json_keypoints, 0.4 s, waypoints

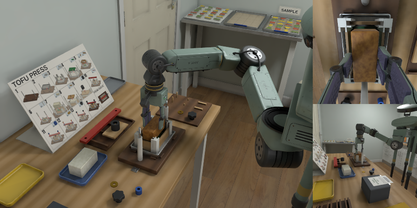R 660 -49 115, 0 0 -100, 100 1 0, 45. Base. Camera 234 796 802, 37 -76 -54, -89 -45 1
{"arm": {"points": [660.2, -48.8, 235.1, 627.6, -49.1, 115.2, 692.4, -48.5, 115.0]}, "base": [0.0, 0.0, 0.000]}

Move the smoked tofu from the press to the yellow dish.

{"arm": {"points": [665.7, -44.7, 275.1, 633.8, -45.0, 155.2, 696.9, -44.5, 155.0]}, "base": [-0.2, -0.1, 0.000]}
